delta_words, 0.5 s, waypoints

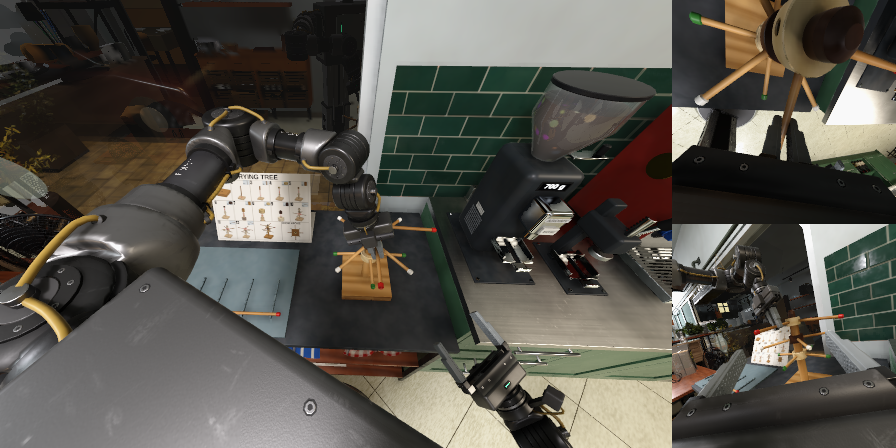R 267 518 145, -52 -24 82, 85 0 53, 110. L 110 499 335, 34 93 -10, 94 -34 -3, 9. Base. Camera 1610, 0 75 66, 100 0 0

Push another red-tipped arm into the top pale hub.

R right 0 L right 1 away 16 tipaway 0 close 9 B500500500
